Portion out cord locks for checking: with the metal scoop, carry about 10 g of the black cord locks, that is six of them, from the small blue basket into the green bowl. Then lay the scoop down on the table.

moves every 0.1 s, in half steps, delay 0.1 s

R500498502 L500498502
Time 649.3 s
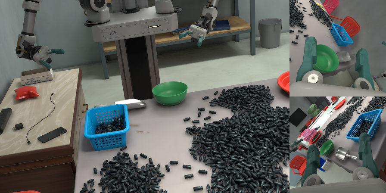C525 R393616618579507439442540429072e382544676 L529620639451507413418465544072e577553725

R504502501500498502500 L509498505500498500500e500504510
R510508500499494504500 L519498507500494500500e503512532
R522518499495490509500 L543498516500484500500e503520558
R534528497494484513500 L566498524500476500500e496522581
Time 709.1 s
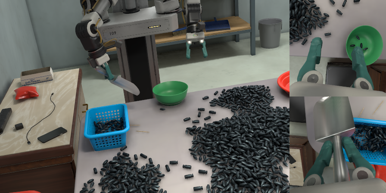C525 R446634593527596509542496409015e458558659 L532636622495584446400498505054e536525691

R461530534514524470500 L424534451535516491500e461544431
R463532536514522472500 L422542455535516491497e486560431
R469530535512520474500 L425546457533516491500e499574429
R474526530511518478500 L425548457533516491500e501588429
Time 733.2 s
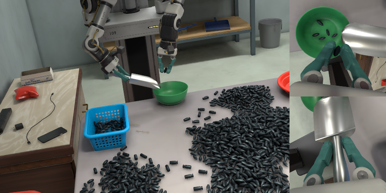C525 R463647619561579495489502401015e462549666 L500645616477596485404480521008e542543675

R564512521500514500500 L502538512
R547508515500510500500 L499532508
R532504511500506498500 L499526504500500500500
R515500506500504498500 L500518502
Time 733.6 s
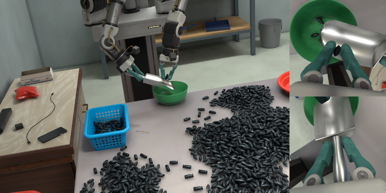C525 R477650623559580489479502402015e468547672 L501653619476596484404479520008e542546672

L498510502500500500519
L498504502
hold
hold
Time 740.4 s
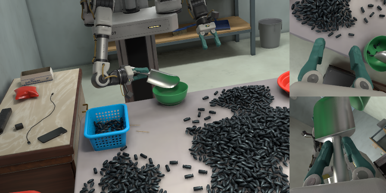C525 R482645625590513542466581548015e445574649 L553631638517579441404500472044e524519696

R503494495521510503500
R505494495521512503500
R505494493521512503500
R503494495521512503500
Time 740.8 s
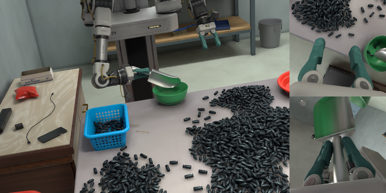C525 R483644624593509537468571562015e444574649 L553631638517579441404500472044e524519696

R503494495519512503500
R503494495519512503500
R503494493519510503500
R503494493519510503500
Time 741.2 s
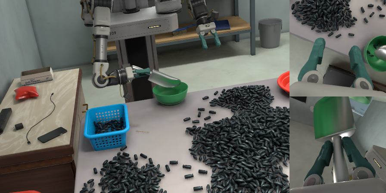C525 R484643622595507530472561574015e443573649 L553631638517579441404500472044e524519696

R503496495516510502500
R503496495512508502500
R500496498508504501500
hold
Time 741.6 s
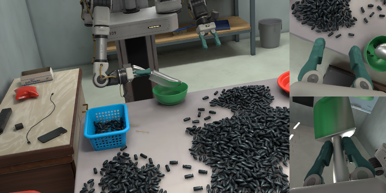C525 R485643621597506525476552582015e443573649 L553631638517579441404500472044e524519696

R498498502
hold
hold
R498498502496498499500
R496498503490496500500
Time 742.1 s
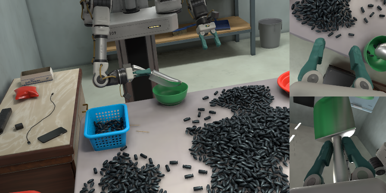C525 R485643621597505525476552582015e443573649 L553631638517579441404500472044e524519696

R492498501482490499500
R490498501475486498500
R488498500469484497500
R488496500467482495500
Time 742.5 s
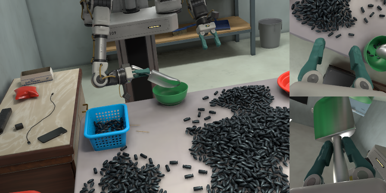C525 R483643621595508531471562572015e443573649 L553631638517579441404500472044e524519696

R486494500465480495500
R486494500465480497500
R484492498464482499500
R482490499464482501500
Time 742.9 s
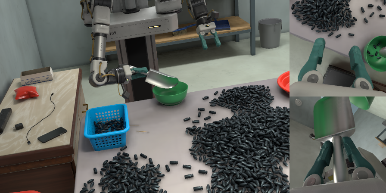C525 R480642620590515541464579550015e443574649 L553631638517579441404500472044e524519696

R482490499466482501500
R480490499465482499500
R480490499464482499500
R480490499464482501500
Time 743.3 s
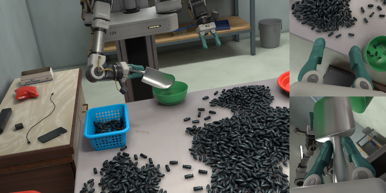C525 R476641619585526546459588524015e444571650 L553631638517579441404500472044e524519696

R480492499464482501500
R477492497465482499500
R473496498465482497500
R471500498463482497500
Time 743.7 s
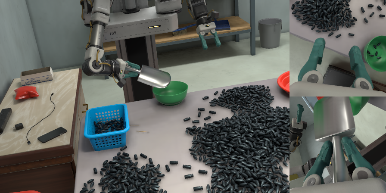C525 R472639619578539548458591496015e445566651 L553631638517579441404500472044e524519696

R471502498465484497500
R471502496465484497500
R469502497463484497500
R471502496463482497500
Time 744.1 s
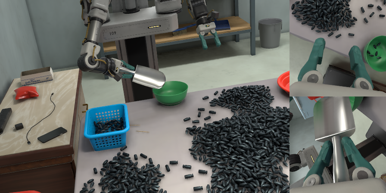C525 R466640618574550546462587468015e445563651 L553631638517579441404500472044e524519696

R471504496465482497500
R469506495465484497500
R467510495465484495500
R467512495465484493500
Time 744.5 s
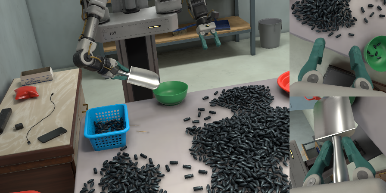C525 R460642616570559541469576443015e444560652 L553631638517579441404500472044e524519696

R465516495465484493500
R465518493465484493500
R467518493463484494500
R469518493465484493500
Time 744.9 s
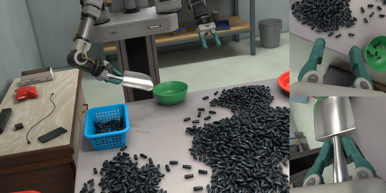C525 R453646615568565533480560423015e442559652 L553631638517579441404500472044e524519696

R468520491464484491500
R468524491464486491500
R471530492464486491500
R477538493464486489500
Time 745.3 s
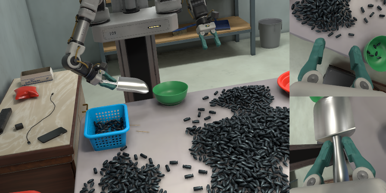C525 R447650613569568523492539408015e438560651 L553631638517579441404500472044e524519696

R479544493464488487500
R481548495466488489500
R483550494468490491500
R489552494472492490500
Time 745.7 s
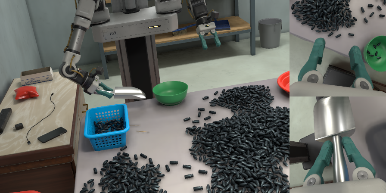C525 R443660611573567514504516401015e433565649 L553631638517579441404500472044e524519696

R493552497481494493500
R496548499487496496500
R498538500493498497500
R500528500
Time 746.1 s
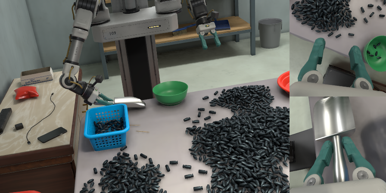C525 R441671610575565509508503400015e429574647 L553631638517579441404500472044e524519696

R500518502
R500510502
hold
hold
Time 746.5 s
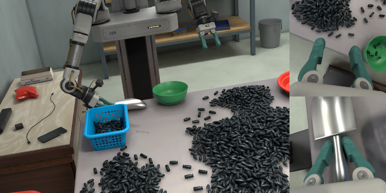C525 R441674610576564508509503400015e427578646 L553631638517579441404500472044e524519696

hold
R500500502498500502532
hold
hold
hold
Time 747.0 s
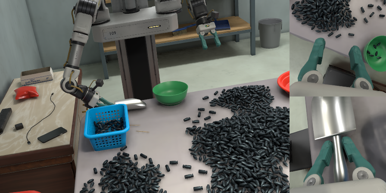C525 R441674610576565508509502400015e428578646 L553631638517579441404500472044e524519696

hold
hold
hold
hold
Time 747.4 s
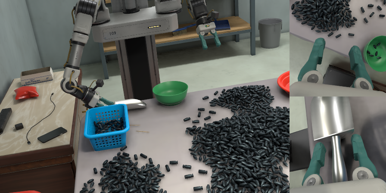C525 R441674610575565508509502400047e428578646 L553631638517579441404500472044e524519696

R498496500
R498490500
R494478501
R490462501
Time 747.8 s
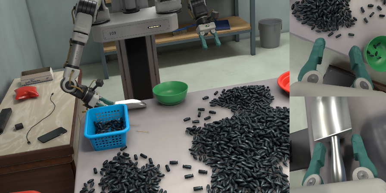C525 R441674610575565508509502400047e428577647 L553631638517579441404500472044e524519696

R486448500500500500503
R480434499
R473424498502500500506
R469416499
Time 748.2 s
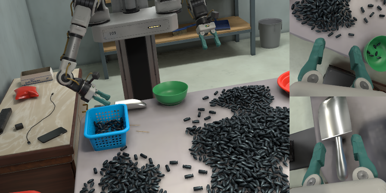C525 R438664610575566507508502400048e428569647 L553631638517579441404500472044e524519696

R469418499500500498503
R471424498
R476440500
R484458500
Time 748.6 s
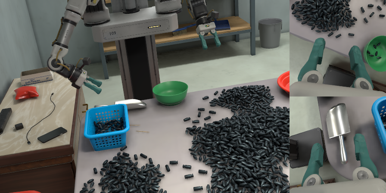C525 R432648609576565507508502400056e427558650 L553631638517579441404500472044e524519696

R492476501
hold
hold
hold
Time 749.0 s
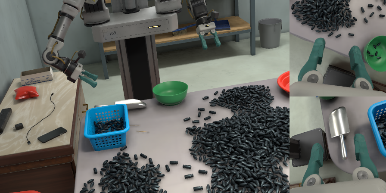C525 R430642609576565507508502400056e426555651 L553631638517579441404500472044e524519696

hold
hold
hold
hold
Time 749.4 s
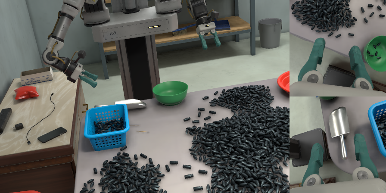C525 R430642609576565508508502400056e426555651 L553631638517579441404500472044e524519696

hold
hold
hold
hold
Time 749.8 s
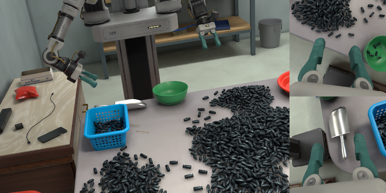C525 R430642609576565508508502400056e426555651 L553631638517579441404500472044e524519696

done
